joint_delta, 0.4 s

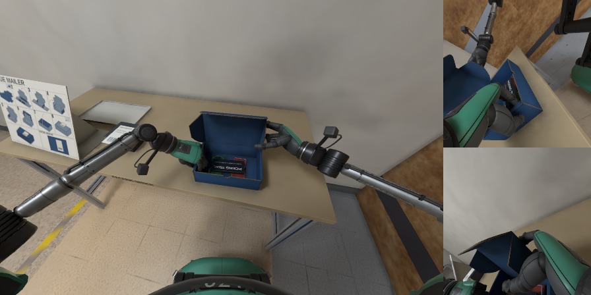R joints 29 68 -48 114 14 6 128, 499 -122 967, 14 97 -20, 99 -14 4, 81, tips 15 -1 124, 24 95 125, 7 95 125, -10 40 66, -21 39 59. L joints 41 47 -46 104 88 -64 -67, 448 93 851, 20 -13 -97, 16 98 -10, 3, tips 15 -35 123, 23 -52 126, 8 -53 125, -11 -43 56, -22 -42 51. Torso joints 263. Base. Head 0 42. Camera 127 0 1315, 67 1 -74, 1 -100 0

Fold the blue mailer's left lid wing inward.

R470543525504516526501508t500496500i500503500m500504500r500500500l500500500 L498496496491497501493497t506466483i495524487m498511494r500501500l500500500 B500500500 E500500
